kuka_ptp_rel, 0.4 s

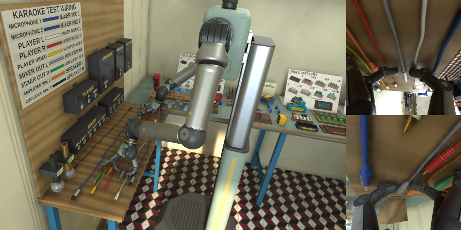R joints 12 41 -58 92 -13 -72 39, 438 -307 3, 32 -37 -87, 84 54 8, 20, tips 0 -20 128, 23 103 129, 0 18 130, -23 102 129. L joints -3 32 -32 94 -15 -83 45, 385 323 3, 9 41 -91, -99 10 -5, 20, tips 0 20 129, 23 -103 128, 0 -17 130, -23 -101 130. Torso joints 935. Base. Camera 12 1140 821, 17 -86 -48, -97 -24 9

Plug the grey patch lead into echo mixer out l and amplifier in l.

R: PTP_REL {A1 -0.02, A2 0.05, A3 0.01, A4 -0.05, A5 0.02, A6 0.10, A7 -0.02}
R: GRIP(11.4)
R: SET_thumb({thumb_x 0.0, thumb_y 3.9, thumb_z 0.1})
R: SET_middle({middle_x 0.0, middle_y -5.3, middle_z -0.1})
L: GRIP(11.0)
L: SET_thumb({thumb_x 0.0, thumb_y -3.6, thumb_z 0.3})
L: SET_middle({middle_x 0.0, middle_y 3.8, middle_z 0.3})
